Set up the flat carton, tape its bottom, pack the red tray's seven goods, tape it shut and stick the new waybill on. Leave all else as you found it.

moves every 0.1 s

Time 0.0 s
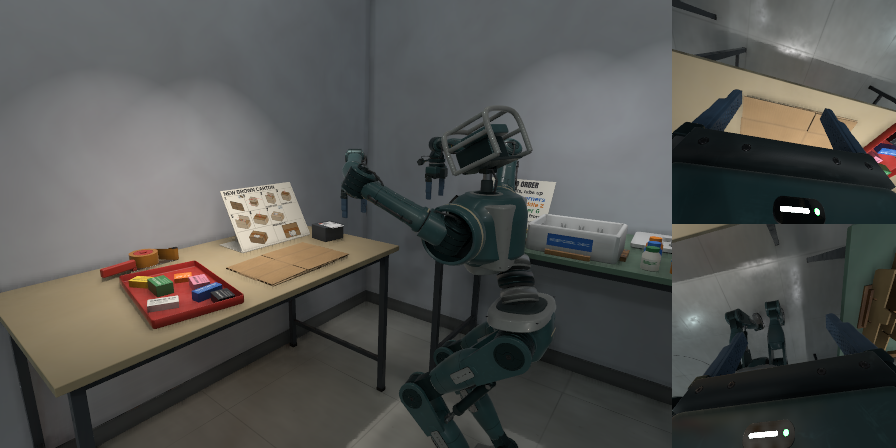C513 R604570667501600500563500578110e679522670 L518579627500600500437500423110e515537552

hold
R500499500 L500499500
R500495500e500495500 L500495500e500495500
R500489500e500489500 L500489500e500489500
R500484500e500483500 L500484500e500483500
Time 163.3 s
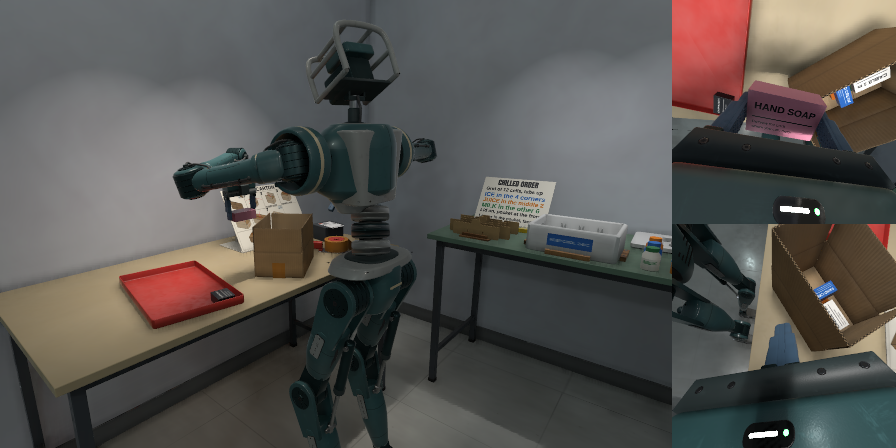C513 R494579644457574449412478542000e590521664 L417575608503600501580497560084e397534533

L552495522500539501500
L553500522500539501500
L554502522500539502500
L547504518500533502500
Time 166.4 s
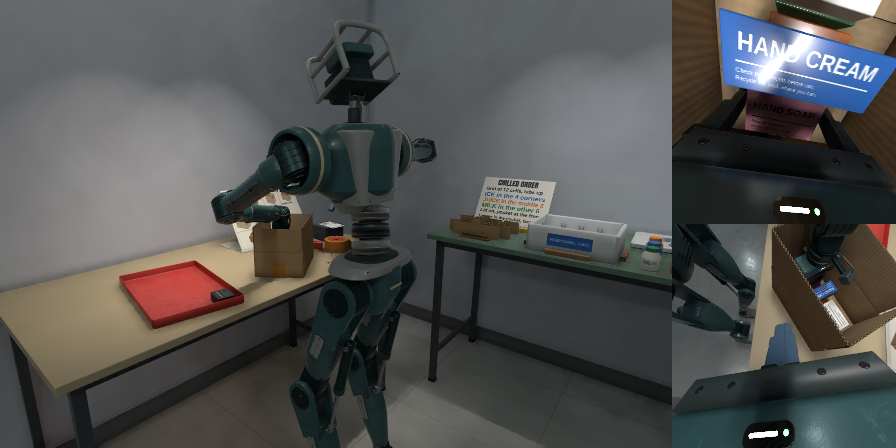C513 R494579644457574449412478542000e590521664 L447629619500600500599500489099e415557553

L500466501
L500453501
L500443500500499500500
L500439500
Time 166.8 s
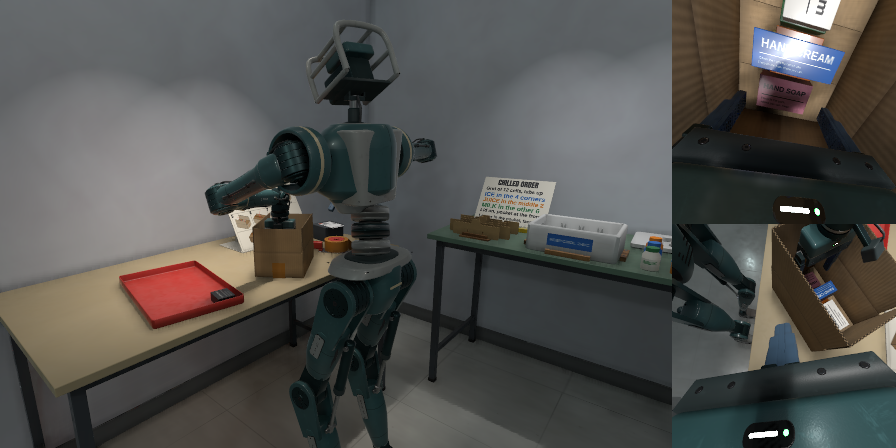C513 R494579644457574449412478542000e590521664 L447611619500600500599500490099e410549553

L500437501
L499438499500499499497
L495445491500493499500
L489454480501484499500
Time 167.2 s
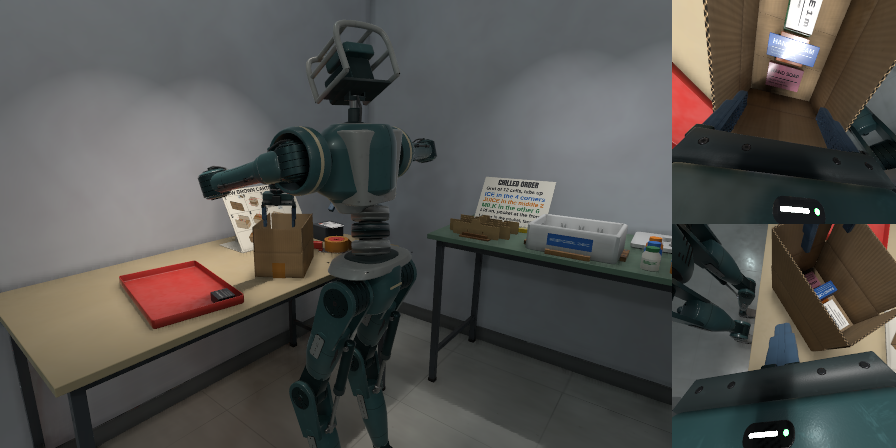C513 R494579644457574449412478542000e590521664 L446585618500600501600500494096e406537553

L482469467501474498500
L477484457502465497500
L476497452502461496500
L477507452501460494500
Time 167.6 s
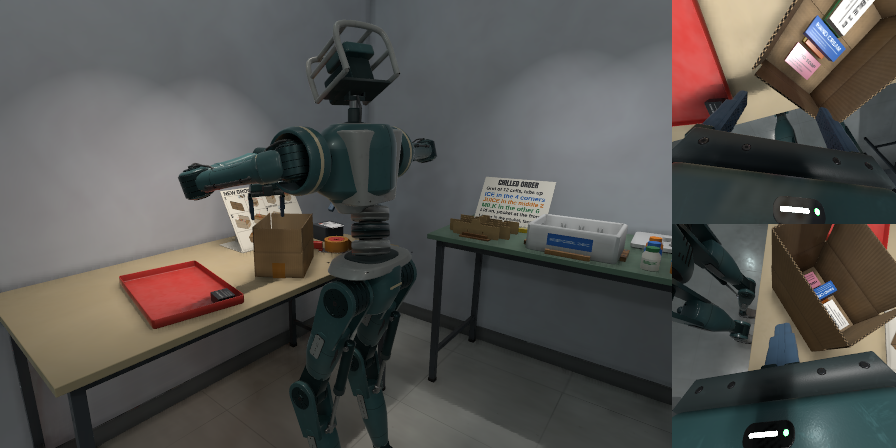C513 R494579644456574449412478542000e590521664 L437576601503600505592495540096e397536535

L477517454500460494500
L478524456499460495500
L478528457498460496500
L478530458498461497500
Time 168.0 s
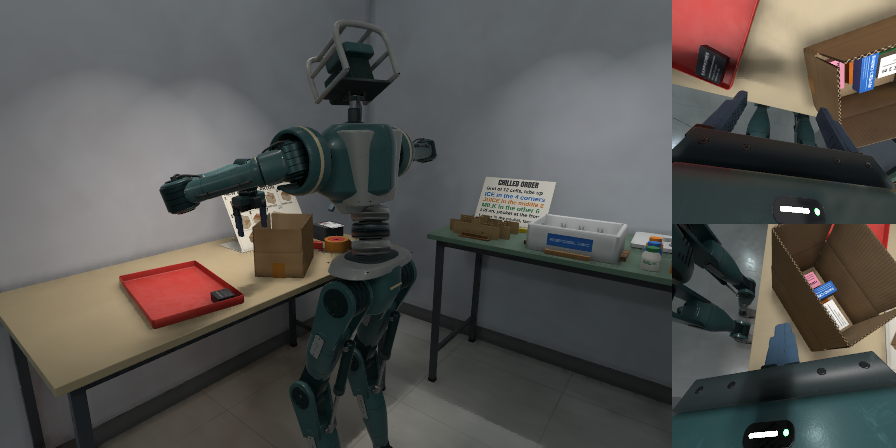C513 R494579644456574449412478542000e591521664 L427585583507599508553490584096e396540508

L477531459497461499500
L478531461496460500500
L478530463495460501500
L479529464495461501500
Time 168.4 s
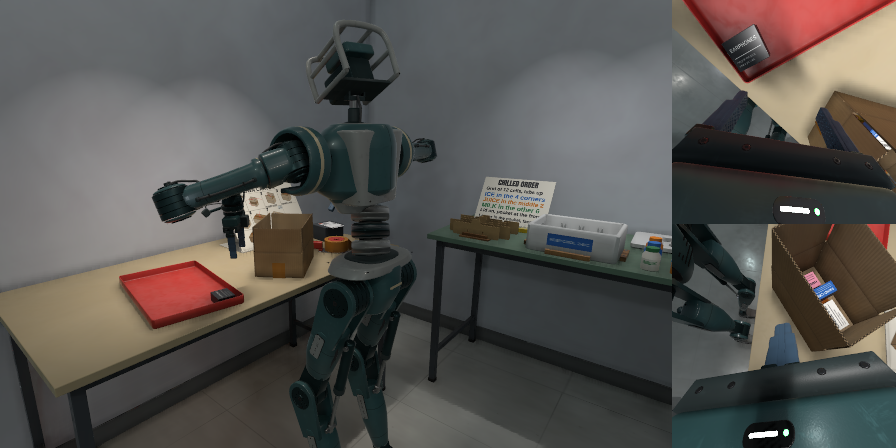C513 R494579644456574449412478542000e591521664 L417598566504600506497494600096e401541489

L480529464496461502500
L482528464496463502500
L487522471497471501500
L492514480498481501500
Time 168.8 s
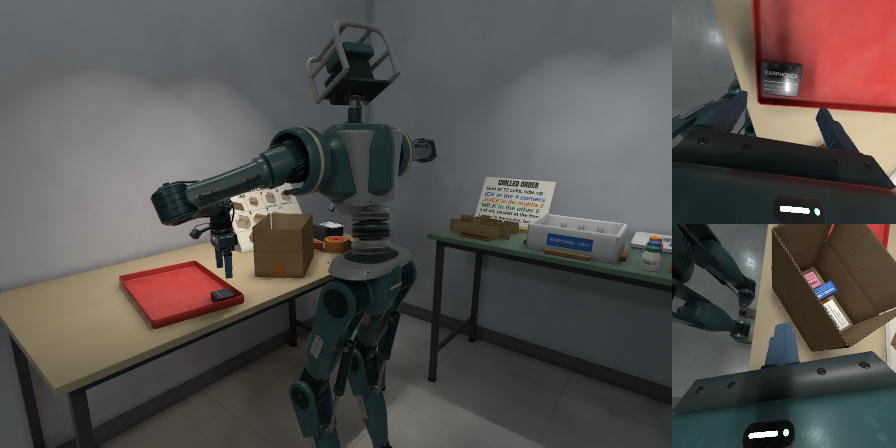C513 R494579644457574449412478542000e590521664 L410610552501600501447499585096e405539477

L496507490498491501500
hold
L500500500500500500500
hold
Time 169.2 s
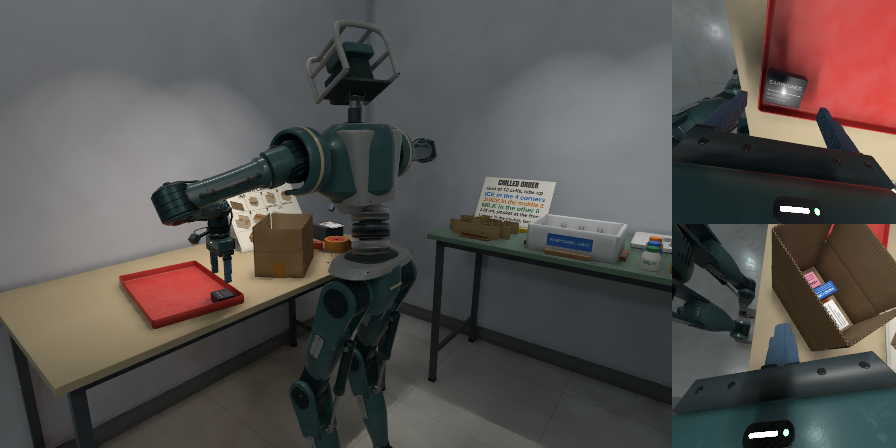C513 R494579644457574449412478542000e591521664 L408611549500600500440500580096e406539476

hold
L500502501500505500477
L500503501500511500500
L499505501500520500500
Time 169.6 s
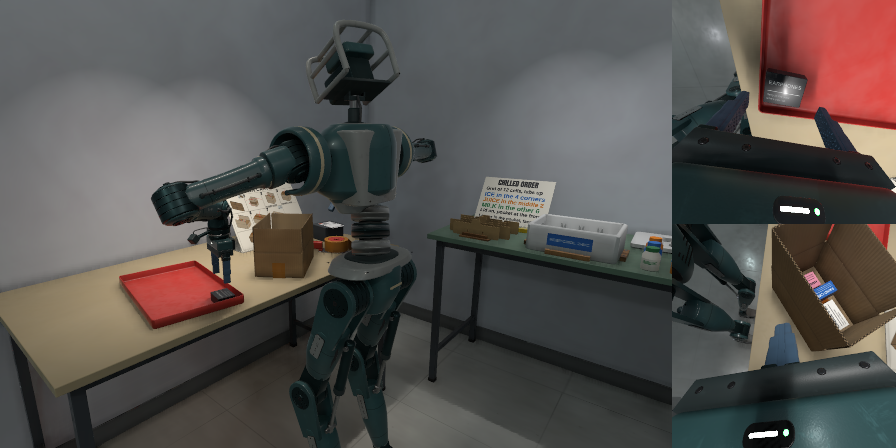C513 R494579644457574449412478542000e590521664 L408612550500600500447500585087e406539476

L498506501500527500500
L498508501499531500500
L498508501499532500500e497499504
L498508501500532500500
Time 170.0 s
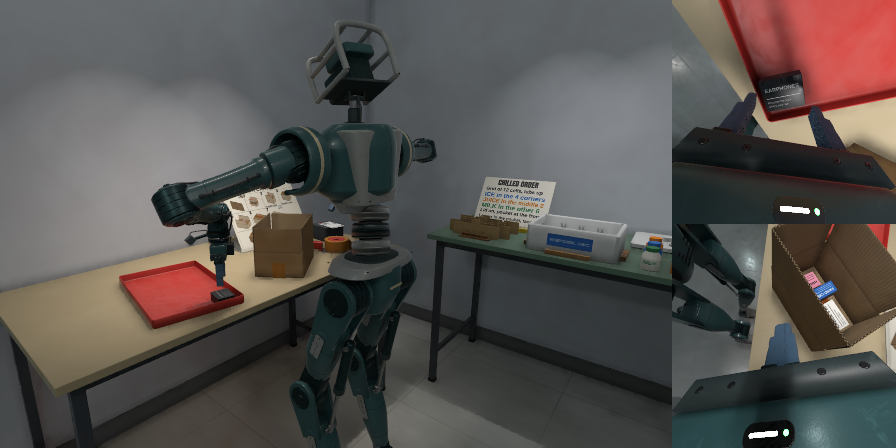C513 R494579644457574449412478542000e590521664 L408615550500600500487500599073e405539478

L498507501500531500500
L499508501500531499500
L498508501500532500500
L498508501500532500500
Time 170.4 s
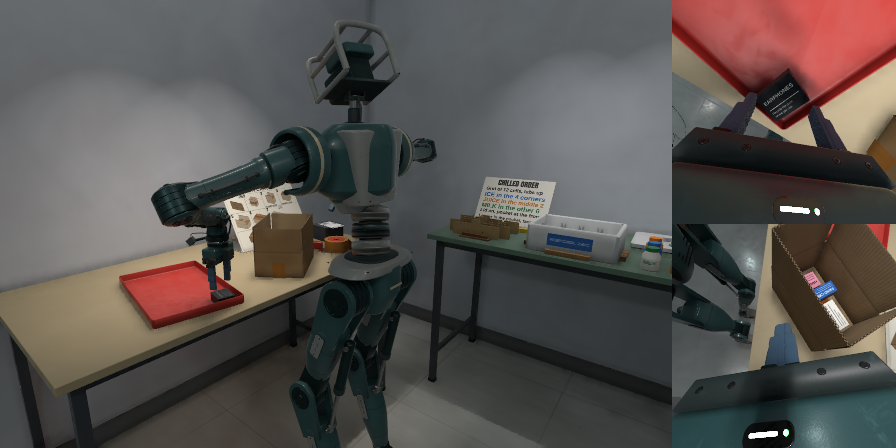C513 R494579644457574449412478542000e590521664 L407619550500600500533500594073e405540479

L498508501500532500500
L498507501500531500500
L498507501499529500500
L499506500499523500500
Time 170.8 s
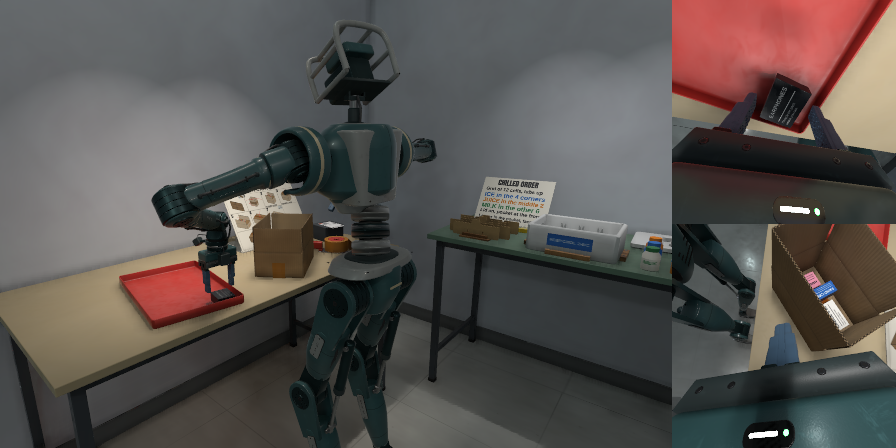C513 R494579644457574449412478542000e590521664 L406622551500600500571500570073e405541480

L499504500500515500500
L499501500500508500500
L500500500
hold
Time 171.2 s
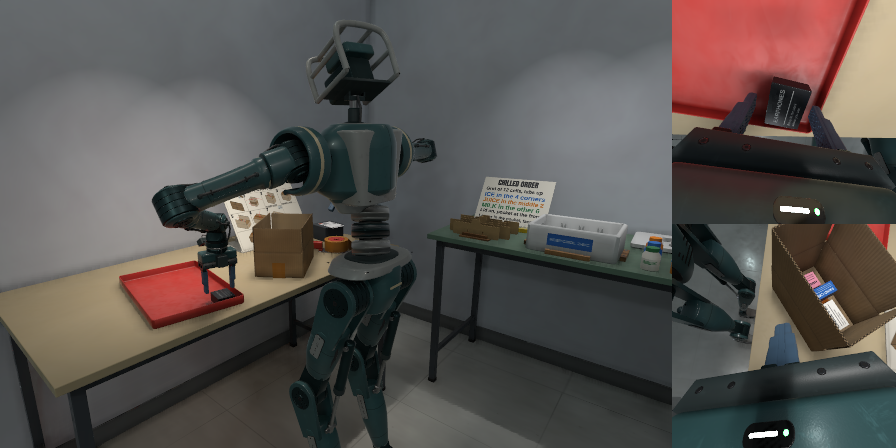C513 R494579644457574449412478542000e590521664 L406623551500600500581500559073e404541480

hold
L500506501
L500511501500501500500
L500516501
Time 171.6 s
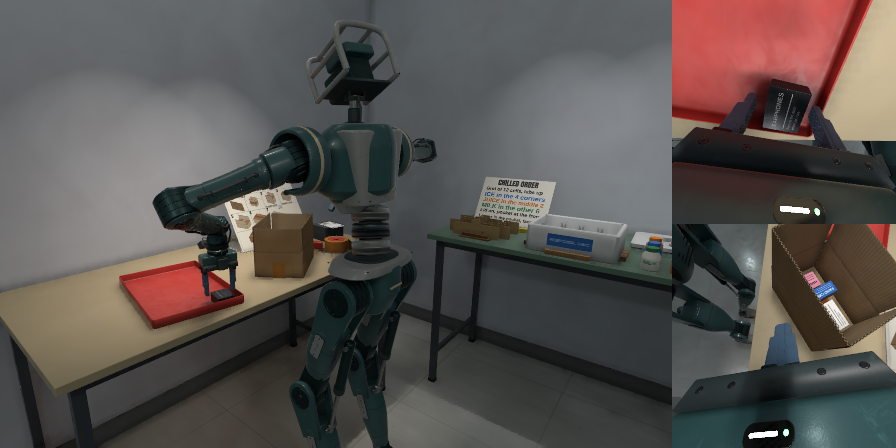C513 R494579644457574449412478542000e591521664 L406626551500600500581500558073e404542481

L499519500
L500516500
L500510500e499501503
L500504500
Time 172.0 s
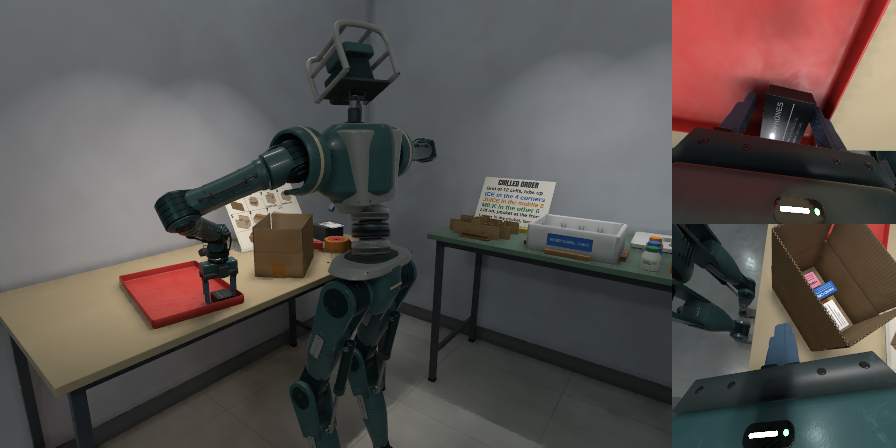C513 R494579644457574449412477542000e590521664 L406632551500600500581500558073e404545483

hold
L500501500
hold
L500500500500501500471
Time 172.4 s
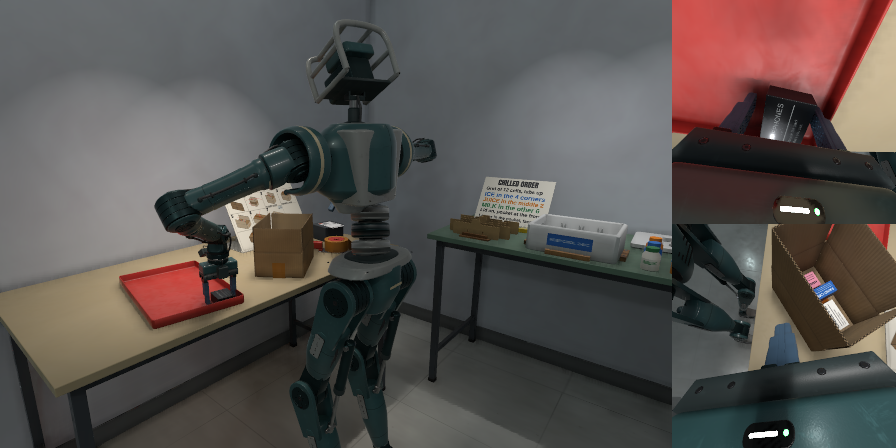C513 R494579644457574449412478542000e590521664 L406632551500600500582500558073e404544483

hold
hold
hold
hold
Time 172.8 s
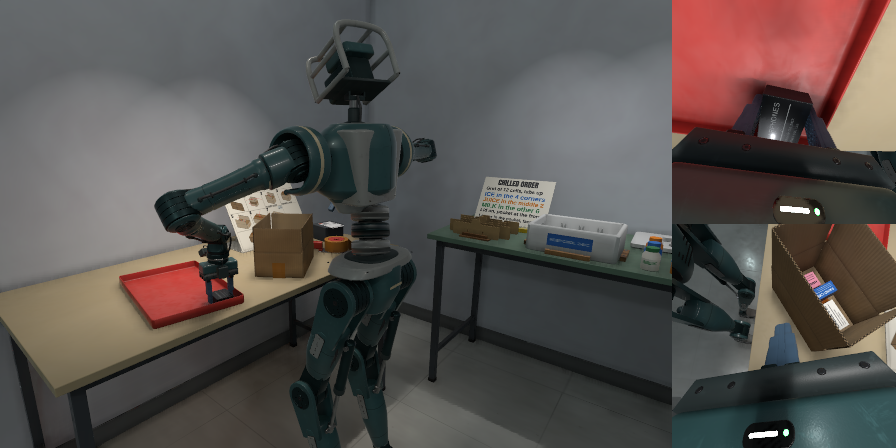C513 R494579644457574449412478542000e590521664 L406632551500600500582500557054e404544483

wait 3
L500499500
L500492500
L501482502
L504469508501502499500
